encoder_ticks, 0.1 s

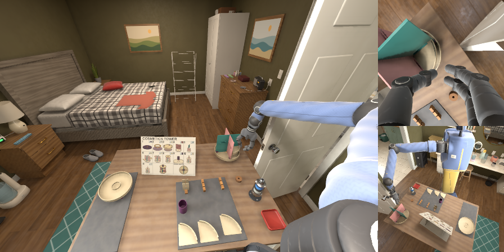R joints 99 80 -119 90 -63 -1 -108, 653 -778 177, 14 -1 -99, -87 -47 -12, 15, tips 0 -20 177, 15 18 178, -15 18 178. Torso joints 878. Head -26 34. Camera 125 -74 914, 75 -35 -57, -43 -90 -2
3174,2953,699,3070,1335,2032,821,15,0,-20,177,15,18,178,-15,18,178,878,1757,2437

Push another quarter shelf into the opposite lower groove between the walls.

3176,2992,712,3210,1336,1916,810,16,0,-20,177,15,18,178,-15,18,178,878,1758,2437
